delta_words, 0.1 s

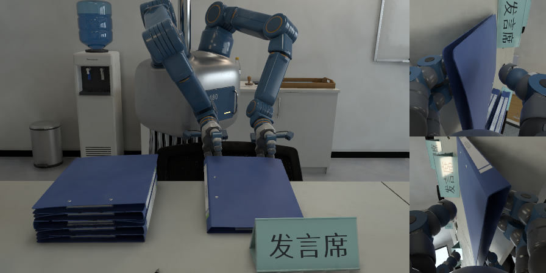R 41 366 1064, 17 43 -89, -4 90 43, 46, tips 0 -34 116, 15 34 118, -15 34 118. L 197 369 1058, 3 43 -90, 1 -90 -43, 45, tips 0 35 116, 15 -33 117, -15 -33 117. Camera 1201, 0 28 96, 100 -2 0

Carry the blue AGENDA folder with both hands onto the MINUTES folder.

R up 6 near 3 tipnear 2 close 1t500500500i500499499m500499499 L up 11 near 1 tipnear 2t500500500i500500500m500500500
